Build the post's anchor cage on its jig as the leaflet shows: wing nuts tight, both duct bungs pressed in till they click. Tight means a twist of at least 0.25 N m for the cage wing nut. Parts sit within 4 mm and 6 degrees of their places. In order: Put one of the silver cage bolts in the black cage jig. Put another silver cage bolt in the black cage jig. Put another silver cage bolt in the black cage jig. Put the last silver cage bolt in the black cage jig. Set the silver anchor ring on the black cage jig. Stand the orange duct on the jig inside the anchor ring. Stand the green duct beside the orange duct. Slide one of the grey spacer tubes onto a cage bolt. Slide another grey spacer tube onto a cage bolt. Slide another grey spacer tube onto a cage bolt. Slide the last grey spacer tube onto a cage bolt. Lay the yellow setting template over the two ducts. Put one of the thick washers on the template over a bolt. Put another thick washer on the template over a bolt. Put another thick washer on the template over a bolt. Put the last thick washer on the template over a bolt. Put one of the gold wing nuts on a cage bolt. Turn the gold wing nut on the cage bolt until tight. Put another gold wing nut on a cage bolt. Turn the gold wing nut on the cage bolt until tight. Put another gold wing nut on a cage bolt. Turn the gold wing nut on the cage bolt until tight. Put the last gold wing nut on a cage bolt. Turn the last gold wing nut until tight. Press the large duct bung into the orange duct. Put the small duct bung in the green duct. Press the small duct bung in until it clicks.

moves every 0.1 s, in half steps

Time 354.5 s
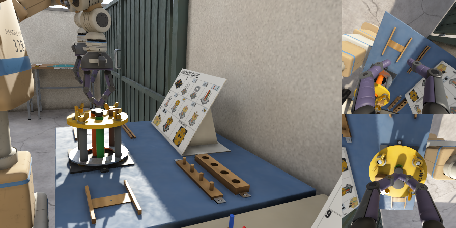C514 R442543457500600500408500461000t500492646i500505646e456446410 L410537531500600500558500582037t500527646i500473647e368449560

hold
hold
Rt500503499
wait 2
Ri500496498
R498504496t500502498
R498516496
R498524496
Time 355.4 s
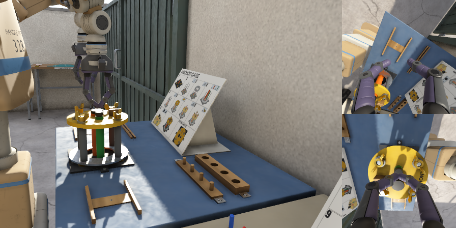C514 R442545457500600500408500461000t500492645i500505646e456447410 L410537531500600500558500582037t500527646i500473647e368449560

R498524496e502512507
R498520496
R498518496t500506498i500492497
R497524497t500521489i500472483
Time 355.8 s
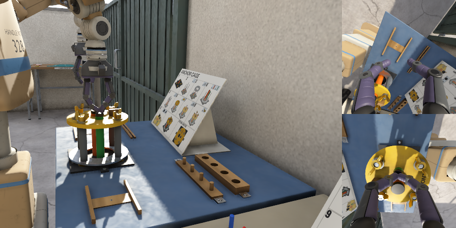C514 R442549457500600500408500462000t500492645i500504645e456449412 L410536531500600500558500582037t500527646i500473647e368449560

R498526496t500533478i500459465
R498528496t500535475i500454457
R497528495t500534476i500454459
Rt500495503i500502503
Rt500498503i500501503
hold
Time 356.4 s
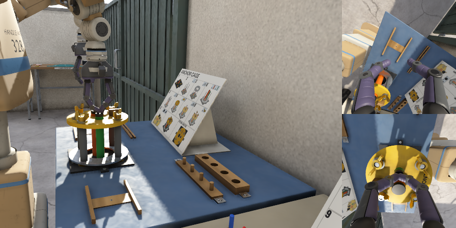C514 R442549457501600501408501462000t500493643i500503644e457450412 L410537531500600500558500582037t500527646i500473647e368449560

R495522493
R495508493
R495500493t500500502
R497500495t500502501
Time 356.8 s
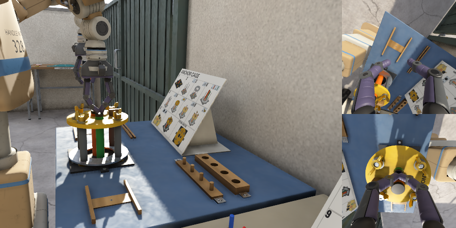C514 R442549457500600500408500462000t500492646i500505646e456449412 L410537531500600500558500582037t500527646i500473647e368449560

R497504495t500502500i500496499 L497496495501500499500
R496512496t500517491i500475485
R496520496t500529480i500459467
R497526495t500535474i500453456
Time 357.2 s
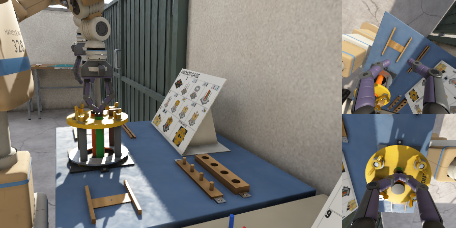C514 R442549457501600500408501462000t500494644i500504645e457450412 L410536531500600500558500581037t500527646i500473647e368449560

R497528495t500533476i500454458
R497528495
hold
R495528493
hold
R495518493t500531478i500456462
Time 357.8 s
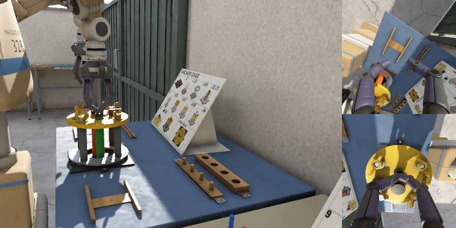C514 R442549457501600501408501462000t500495644i500504644e457450412 L410537531500600500558500582037t500527646i500473647e368449560

R497496495t500519489i500470480
R498476496t500500499i500497497
R500458497t500490502i500511501
R498456496i500511501
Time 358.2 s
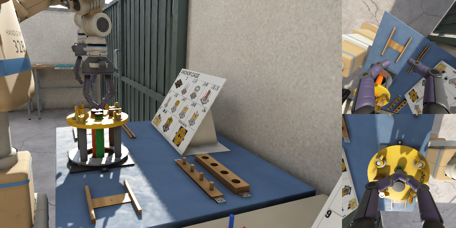C514 R442545457500600500408500462000t500491644i500506645e456447410 L410537531500600500558500582037t500527646i500473647e368449560

R498474496t500493502 L497496497
Rt500497501i500505501
R500496497
hold
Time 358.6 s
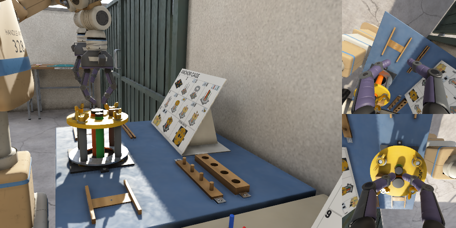C514 R442542457500600500408500461014t500484646i500515646e456446409 L410536531500600500558500582037t500527646i500473647e368449560

hold
hold
R505486486t500490500i500510500
R511476470t500478500i500522500
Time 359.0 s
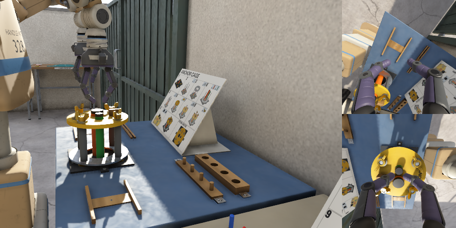C514 R443540455500600500408500461024t500479646i500520646e456445408 L410537531500600500558500581037t500527646i500473647e368449560

R521480446t500479500i500521500e517478451
R531492429
R536502420
R535508419
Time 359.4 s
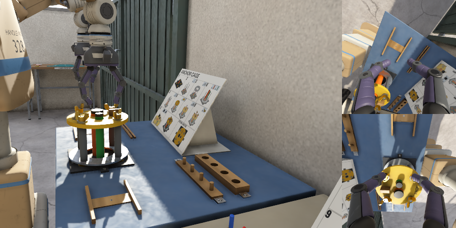C514 R450539440500600500408500461059t500461646i500537646e461442395 L410536531500600500558500581037t500527646i500473647e368449560

R527508436
R516506458
R508502475
R502500489
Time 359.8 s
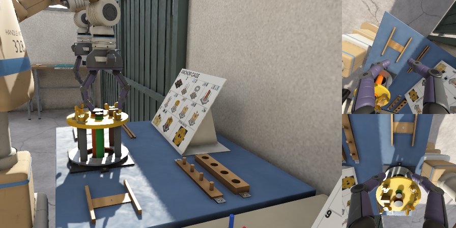C514 R453540432500600500408500461060t500461646i500538646e465442386 L410536531500600500558500582037t500527646i500473647e368449560

hold
hold
hold
R505486486500504500500
R515474468500512500500
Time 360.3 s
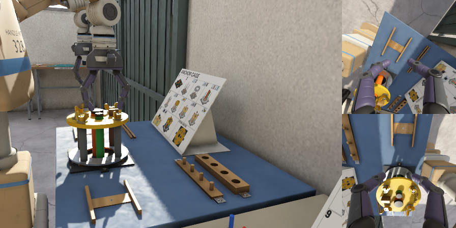C514 R454539431500600500407500463060t500461646i500538646e465442385 L410537531500600500558500581037t500527646i500473647e368449560

R526474443501522499500e502486435
R535482421500528500500e505492416
R545490404500538500500e505504400
R550498395500544500500e502514395
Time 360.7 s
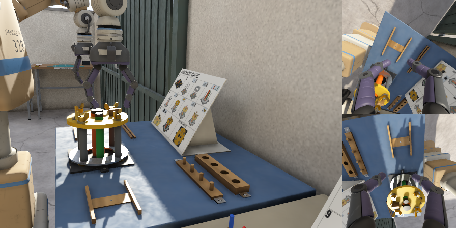C514 R461536417500600500402500482060t500461646i500538646e466440367 L410536531500600500558500581037t500527646i500473647e368449560

R546500399500540500500e495518400
R540502413499532501500e492520418
R530502436497522500500
R519500458499512499500
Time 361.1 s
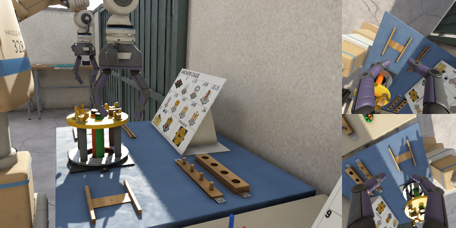C514 R471537398499600501400499507060t500461646i500538646e464445348 L410536531500600500558500582037t500527646i500473647e368449560

R507498480
R501498493499502499500
hold
hold
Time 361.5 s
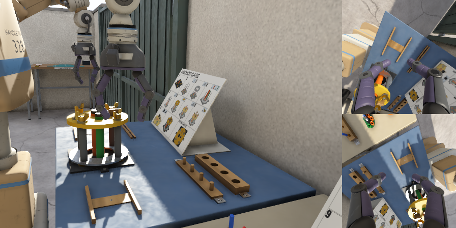C514 R472537395500600500400500510060t500461646i500538646e464445346 L410536531500600500558500582037t500527646i500473647e368449560

R499496499
hold
hold
hold
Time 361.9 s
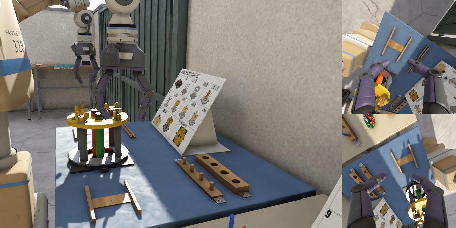C514 R472536395500600500400500510060t500461646i500538646e464445346 L410536531500600500558500581037t500527646i500473647e368449560

hold
hold
hold
hold
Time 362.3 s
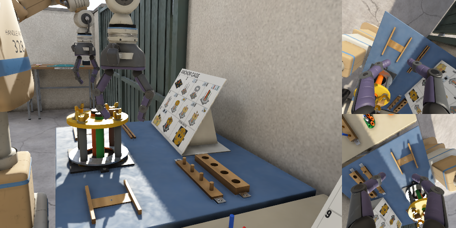C514 R472536395500600500400500510060t500461646i500538646e464445346 L410536531500600500558500582037t500527646i500473647e368449560

done
